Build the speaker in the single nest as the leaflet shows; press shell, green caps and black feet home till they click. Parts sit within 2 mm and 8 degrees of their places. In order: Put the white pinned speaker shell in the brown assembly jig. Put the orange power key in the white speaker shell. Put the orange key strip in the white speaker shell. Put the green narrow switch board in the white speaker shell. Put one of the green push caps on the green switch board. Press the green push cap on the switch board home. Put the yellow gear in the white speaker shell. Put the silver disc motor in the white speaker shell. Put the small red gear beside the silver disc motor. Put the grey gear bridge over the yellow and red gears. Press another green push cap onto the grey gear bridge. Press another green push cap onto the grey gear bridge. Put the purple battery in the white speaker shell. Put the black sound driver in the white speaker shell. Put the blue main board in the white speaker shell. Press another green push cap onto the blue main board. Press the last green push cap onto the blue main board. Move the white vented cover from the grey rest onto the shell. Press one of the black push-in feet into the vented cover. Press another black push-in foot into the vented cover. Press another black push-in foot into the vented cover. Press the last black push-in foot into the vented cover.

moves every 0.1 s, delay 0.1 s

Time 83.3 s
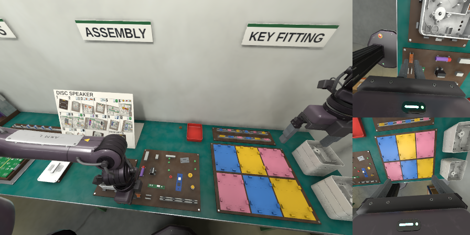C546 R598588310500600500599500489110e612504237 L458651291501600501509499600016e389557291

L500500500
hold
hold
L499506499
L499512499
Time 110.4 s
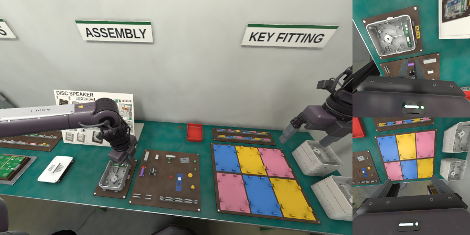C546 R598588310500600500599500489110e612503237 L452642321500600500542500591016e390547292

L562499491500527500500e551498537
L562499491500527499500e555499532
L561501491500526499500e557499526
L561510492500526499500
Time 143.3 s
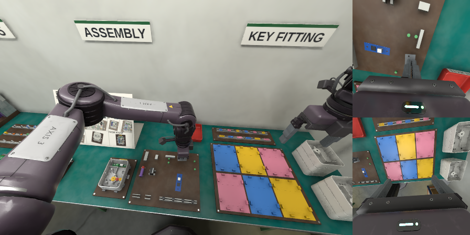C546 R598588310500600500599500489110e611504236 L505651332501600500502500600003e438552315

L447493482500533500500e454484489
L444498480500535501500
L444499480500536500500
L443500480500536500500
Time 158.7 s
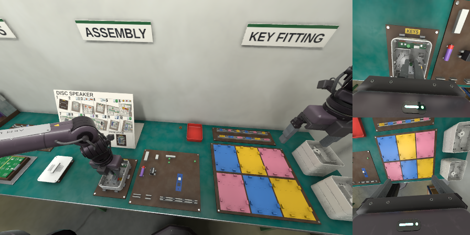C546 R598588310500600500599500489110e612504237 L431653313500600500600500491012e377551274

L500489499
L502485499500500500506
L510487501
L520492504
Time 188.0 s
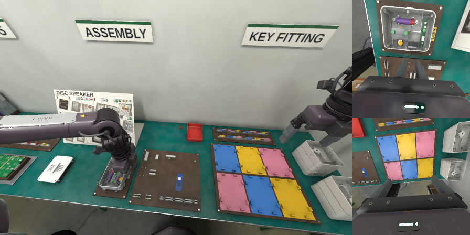C546 R598588310500600500599500489110e612504237 L452647315500600500510500600024e389550291

L556499492500501499500e546501536
L555499492500501500500
L555500492500501500500e555497529
L555501493e557494523
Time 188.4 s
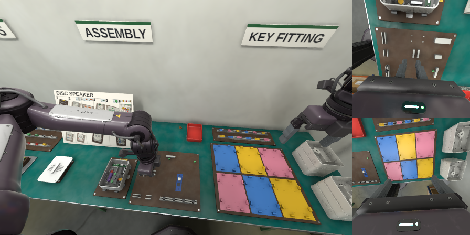C546 R598588310500600500599500489110e612504236 L476647312500600500511500599024e408551306

Re499501503 L550505494501501499500e551500517
L541510494
L530510496500501499500
L518509497
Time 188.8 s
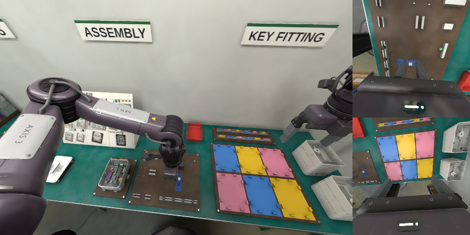C546 R598588310500600500599500489110e611504236 L498649309500600500512500599024e430551314

L508504498
L502501499
hold
hold
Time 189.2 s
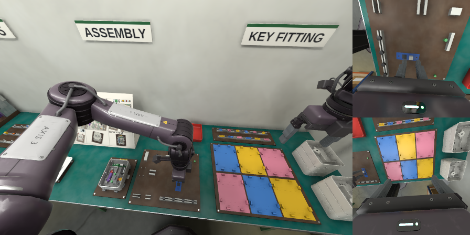C546 R598588310500600500599500489110e612504236 L503652309500600500513500599024e436553315

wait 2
L498499499
hold
L498499500
hold
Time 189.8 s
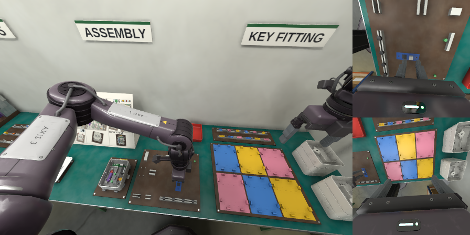C546 R598588310500600500599500489110e612504236 L503652309501600500513500599024e436553315

L499500499
hold
L499504499
L499511498
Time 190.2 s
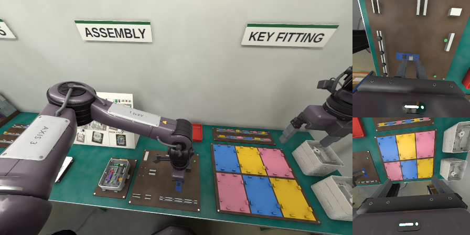C546 R598588310500600500599500489110e612504236 L503652309501600500513500599024e436554315

L500516498
L499515499
L499510499
L499505499
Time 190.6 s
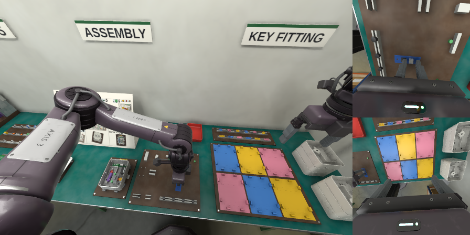C546 R598588310500600500599500489110e612504236 L503658308500600500513500599024e437557315

L499502499
hold
hold
L499499500500500500484
hold
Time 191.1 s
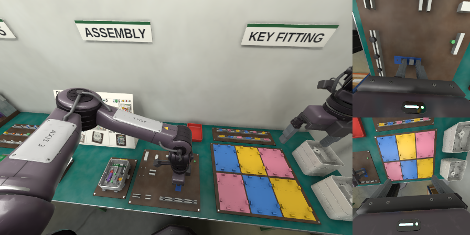C546 R598588310500600500599500489110e612504236 L503659308501600500513500599024e437558315

hold
L499500499
hold
hold
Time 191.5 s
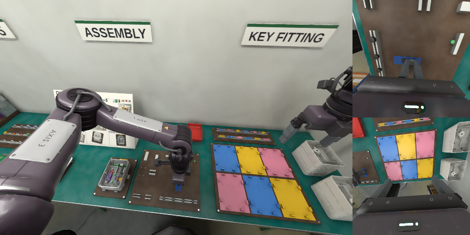C546 R598588310500600500599500489110e612504236 L503659309501600500513500599011e437558315

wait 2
L499494499
L497487499
L488477500e487483500
L477471500
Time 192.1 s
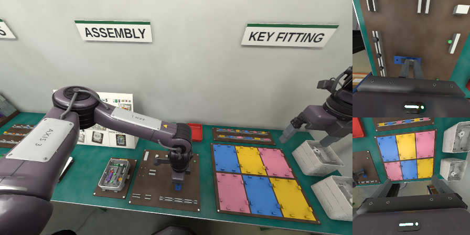C546 R598588310500600500599500489110e611504236 L501654308501600500513500599011e434554315

L463475502500499500500
L452484503
L446493503
L443498503500499500500
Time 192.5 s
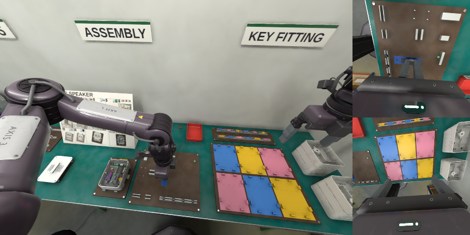C546 R598588310500600500599500489110e612504236 L485646310501600500512500599011e420549312

L443500503e451494472
L443500503
L443499503500499501500
L442499503
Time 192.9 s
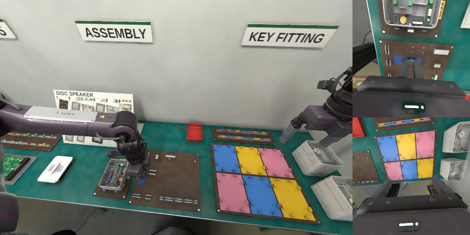C546 R598588310500600500599500489110e612504236 L461646312501600500511500599011e397547299

L442500504
L444500503500499500500
L449500503
L456500502
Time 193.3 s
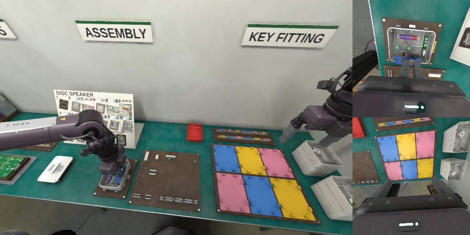C546 R598588310500600500599500489110e612504237 L434646314501600500510500600011e377550274

L468502502500499501500
L480504501
L490503500
L497501499
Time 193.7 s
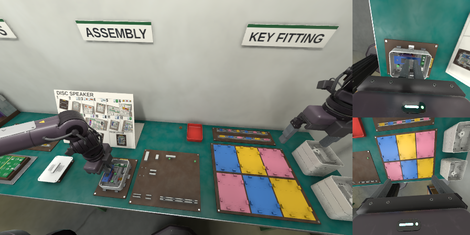C546 R598588310500600500599500489110e612504237 L424648314500600499509501600011e374552268

hold
hold
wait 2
L501499499
L502499499
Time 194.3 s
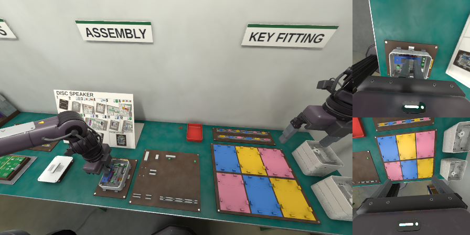C546 R598588310500600500599500489110e612504237 L424648314500600500509500600011e374552267

hold
hold
hold
L500504499
L500508499
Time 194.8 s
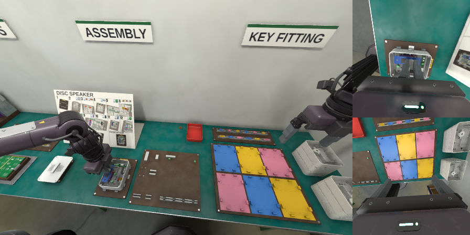C546 R598588310500600500599500489110e612504237 L424648314500600500509500600011e374552267

L500508499
L499505499501500500500
L500504499
L500504499
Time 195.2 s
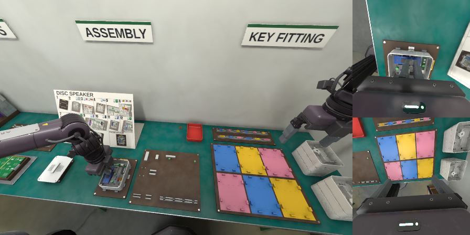C546 R598588310500600500599500489110e612504237 L424651314500600500509500600011e375552268

L500504499
L500504499
L500503499
hold
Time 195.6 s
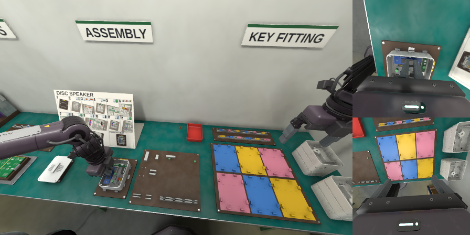C546 R598588310500600500599500489110e612504237 L424653314500600500509500600011e375553269

hold
L500499499
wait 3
L500499499500500500505
hold
L501499500
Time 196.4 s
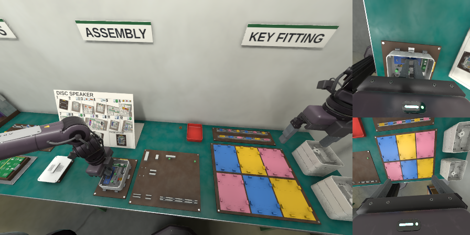C546 R598588310500600500599500489110e612504237 L424653314500600500509500600011e375553268

hold
hold
hold
L500497499
L500494499
